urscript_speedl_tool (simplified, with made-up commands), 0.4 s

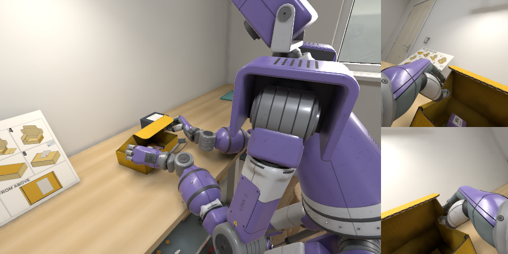R -132 415 830, -94 27 21, 5 -48 87, 1, tips 18 39 124, 22 59 128, 5 51 124, -13 53 121. L -236 416 651, -63 27 73, 74 47 47, 2, tips 16 -40 124, 21 -62 125, 5 -53 124, -12 -52 121. Base. Camera 516, -2 45 89, 100 4 0

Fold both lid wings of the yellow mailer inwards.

right: speedl(in_tool([-0.013, 0.017, -0.008, 0.00, 0.00, 0.00]), a=5)
right: rq_move(232)
right: set_thumb([0.001, -0.015, 0.001])
right: set_index([-0.002, 0.020, 0.000])
right: set_middle([0.002, 0.014, -0.001])
right: set_ring([0.000, 0.015, 0.000])
left: speedl(in_tool([0.000, 0.000, 0.000, 0.00, 0.00, 0.00]), a=5)
left: rq_move(255)
left: set_thumb([0.000, 0.000, 0.000])
left: set_index([-0.002, 0.006, -0.002])
left: set_middle([-0.001, -0.002, 0.002])
left: set_ring([0.000, 0.000, 0.000])
set_base([0.000, 0.000, 0.000])
